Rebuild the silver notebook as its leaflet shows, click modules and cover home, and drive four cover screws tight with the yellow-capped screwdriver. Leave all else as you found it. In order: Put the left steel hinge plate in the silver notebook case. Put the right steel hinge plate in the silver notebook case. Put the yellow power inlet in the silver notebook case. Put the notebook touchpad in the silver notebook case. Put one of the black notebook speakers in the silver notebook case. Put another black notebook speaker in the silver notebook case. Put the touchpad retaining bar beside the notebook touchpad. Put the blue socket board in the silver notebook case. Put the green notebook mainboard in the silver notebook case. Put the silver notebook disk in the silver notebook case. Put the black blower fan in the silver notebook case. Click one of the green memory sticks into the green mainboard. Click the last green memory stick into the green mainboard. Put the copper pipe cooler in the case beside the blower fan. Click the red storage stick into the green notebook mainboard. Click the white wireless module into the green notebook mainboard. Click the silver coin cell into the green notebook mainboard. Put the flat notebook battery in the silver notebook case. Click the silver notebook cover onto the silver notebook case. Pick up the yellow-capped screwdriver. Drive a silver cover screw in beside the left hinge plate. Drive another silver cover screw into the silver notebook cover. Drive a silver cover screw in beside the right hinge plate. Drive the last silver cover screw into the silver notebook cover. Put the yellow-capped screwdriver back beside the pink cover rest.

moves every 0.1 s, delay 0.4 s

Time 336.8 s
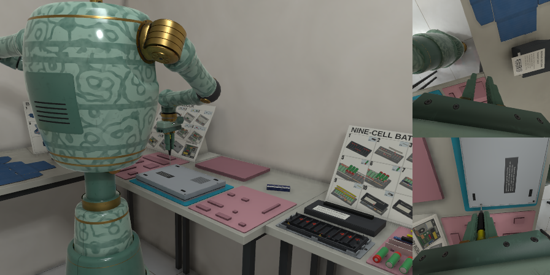C513 R459598621500600500424500435014e502527564 L353579622500600500475500597022e294492595

R500500500500561500500
R499500500500561500500
R499500500500561500500e501497502
R500499500500561500500
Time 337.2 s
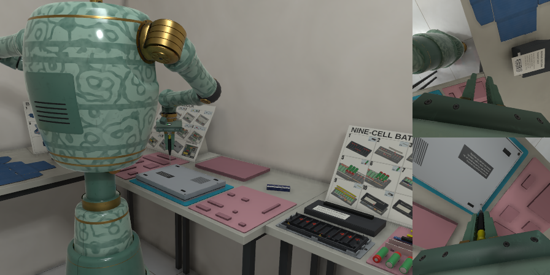C513 R459598621500600500404500529014e502527564 L353579622500600500475500597022e294492595

R500499500501557500500
R500500500501536500500
R500500500500514500500
hold
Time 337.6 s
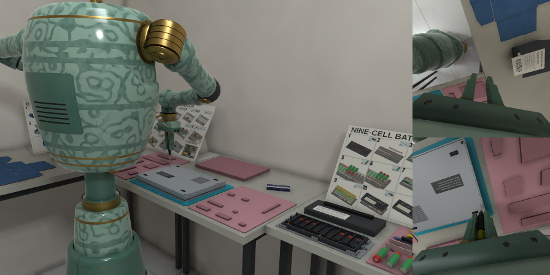C513 R459598621500600499452501588014e502527565 L353579622500600500475500597022e294492595

hold
R500498499500475500500
R500497499500450500500
R500497499500440500500
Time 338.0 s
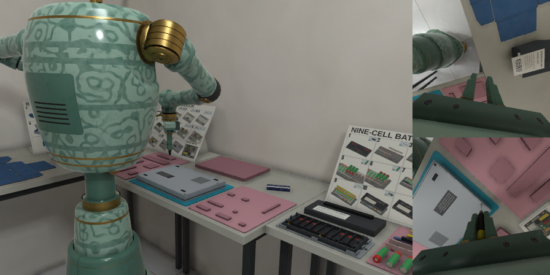C513 R459598621500600499483501599014e502527565 L353579622500600500475500597022e294492595

R500498499500440500500
R501499499500440500500
R501500500500440499500
R500500500500439499500
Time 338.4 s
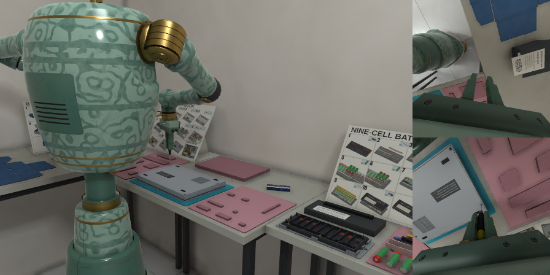C513 R459597621500600500432500574014e502527564 L353579622500600500475500597022e294492595

R500499500499439500500
R500499499499439500500
R501500500500440500500
R501500500500440500500
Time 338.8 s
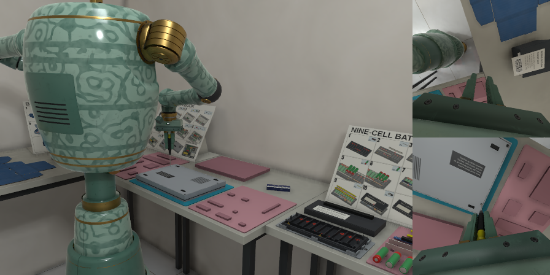C513 R459597621500600500401500483014e502527564 L353579622500600500475500597022e294492595

R500500500499443500500
R500500500500463499500
R500499500
R500499499500498500500
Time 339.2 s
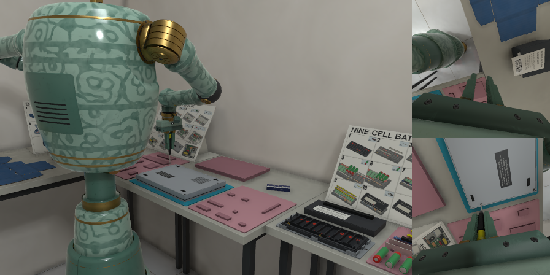C513 R459597621500600500441500419014e502527564 L353579622500600500475500597022e294492595

hold
hold
hold
hold
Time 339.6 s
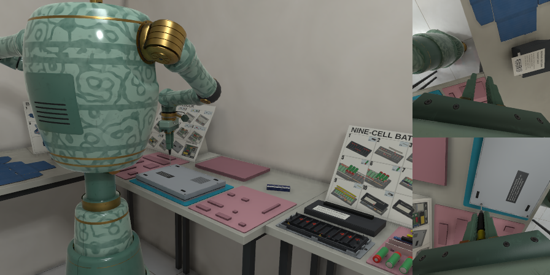C513 R459597621500600500470500405014e502527564 L353579622500600500475500597022e294492595

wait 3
R500500500500475500500
R499500500500450500500
R499500500500439500500
R499500500500439500500
R500500500500440499500
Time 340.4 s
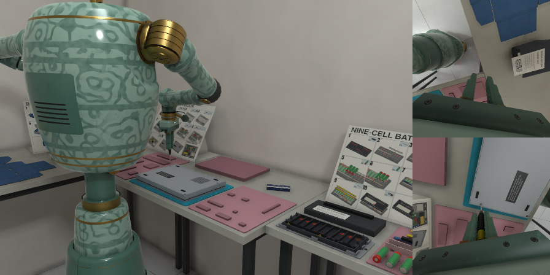C513 R459597621500600500493500400014e502527564 L353579622500600500475500597022e294492595

R500500500500440499500
R500500499500439500500
R500500499500439500500
R500500500500439500500
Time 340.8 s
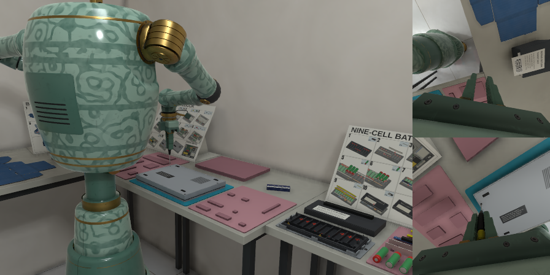C513 R459597621500600500565500424014e502528564 L353579622500600500475500597022e294492595

R500501500500439500500
R500501500500439500500
R500501500500447500500
R500500500499489500500
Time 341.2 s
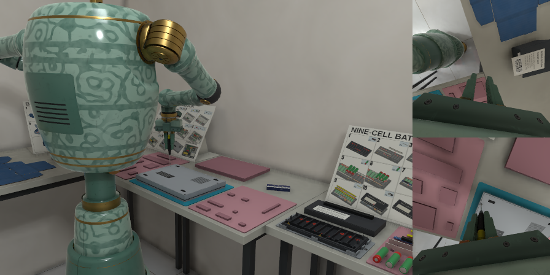C513 R459598621500600501599500514014e502528564 L353579622500600500475500597022e294492595

R500500500499534500500
R500500500500556500500e500497501
R500500499500560500500
R501500499500561500500
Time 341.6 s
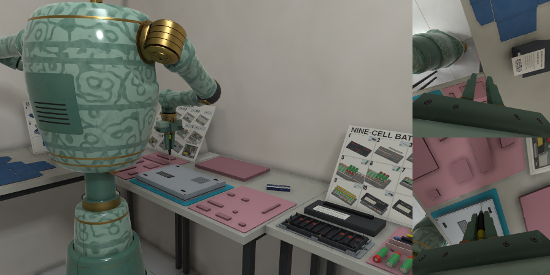C513 R459598621500600500581500559014e502528564 L353579622500600500475500597022e294492595

R500500499500561500500
R500500499500561499500
R500500499500560499500
R500500499501560500500
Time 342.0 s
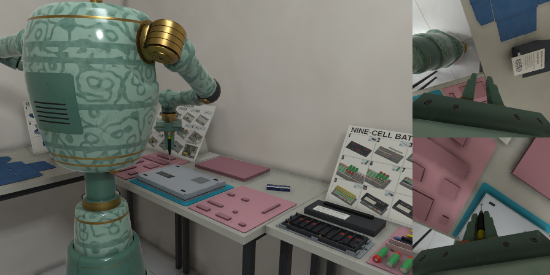C513 R459598621500600500598500478014e502527564 L353579622500600500475500597022e294492595

R500500499501561500500
R500500499501561500500
R500500500501560501500e501498501
R500500500501560501500
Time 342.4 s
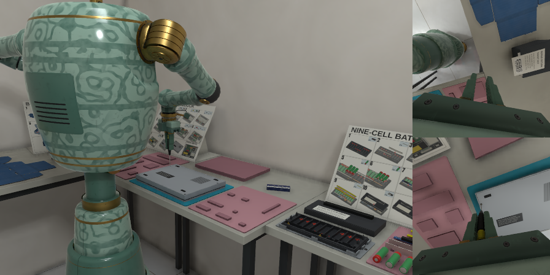C513 R459598621500600500545500411014e501528564 L353579622500600500475500597022e294492595

R501500499500561501500
R500500499500562501500
R500500500500561501500
R500500500500560501500
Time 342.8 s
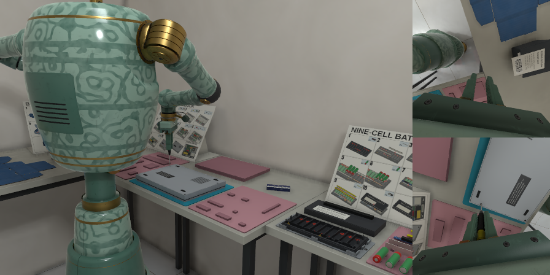C513 R459598621500600501459501409014e502527564 L353579622500600500475500597022e294492595

R500500500500561500500
R500500500500561500500
R499500500500561500500e500498502
R499501500500561500500
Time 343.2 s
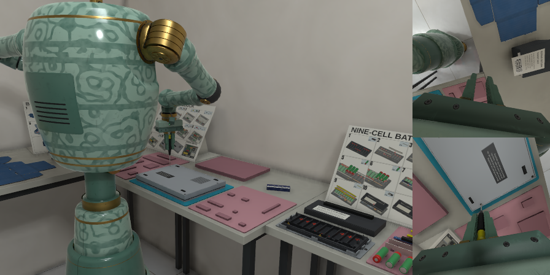C513 R459598621500600500401500485014e502528564 L353579622500600500475500597022e294492595

R500500500500561500500
R500500500501561500500
R500500500501556500500
R500500499501536500500
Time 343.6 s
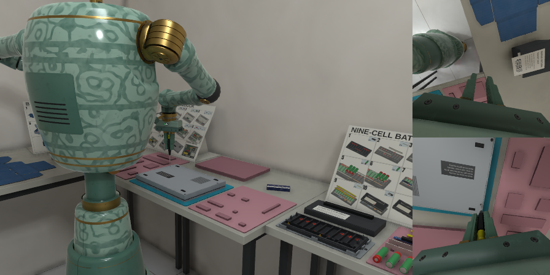C513 R459598621500600499427501568014e501527564 L353579622500600500475500597022e294492595

R500500500501514500500
hold
hold
R500499499500475500500
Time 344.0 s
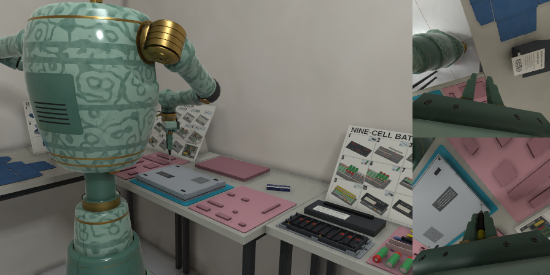C513 R459598621500600500481500598014e502527564 L353579622500600500475500597022e294492595

R500498499500450500500
R501498499499440500500
R501498499499440500500
R500499500500439500500
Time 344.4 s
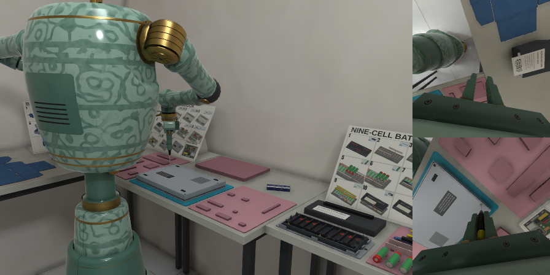C513 R459598621500600500471500596014e502527564 L353579622500600500475500597022e294492595

R500499500500440500500
R500499499500440500500
R501499499499439499500
R501500500499439499500
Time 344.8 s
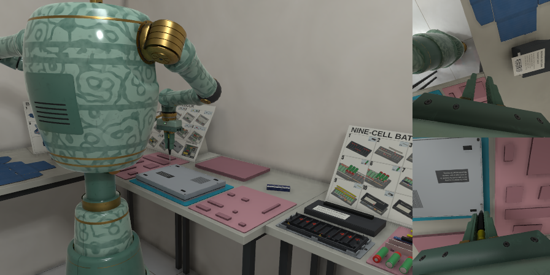C513 R459597621500600500408500538014e502527564 L353579622500600500475500597022e294492595

R500500501499439500500
R499500500500439500500
R500500500500439500500
R500499500500439499500
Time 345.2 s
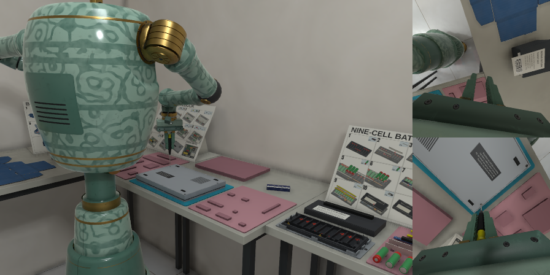C513 R459597620500600499412500453014e502527564 L353579622500600500475500597022e294492595

R500499500500439499500
R500500500500439500500
R500500499500440500500
R500500499500440500500
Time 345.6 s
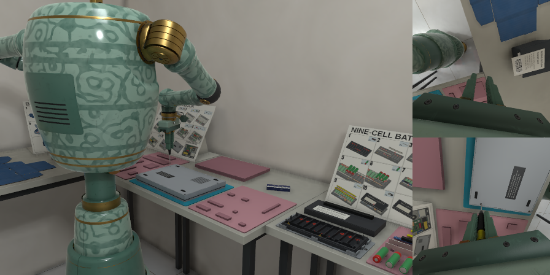C513 R459597621500600499481499402014e502528564 L353579622500600500475500597022e294492595

R500499500500439499500
R500499500500439500500
R500499500500439500500
R500500500500439500500
